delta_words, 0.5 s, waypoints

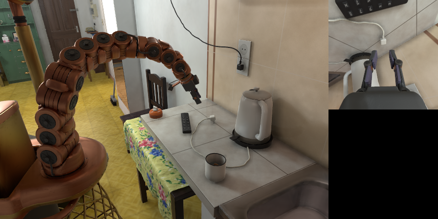R 142 448 1047, 43 87 22, 8 -28 96, 32. Camera 1489, -3 43 90, 100 6 0

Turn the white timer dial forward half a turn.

R left 74 down 11 away 66 tipnear 19 ccw 47 tipright 1
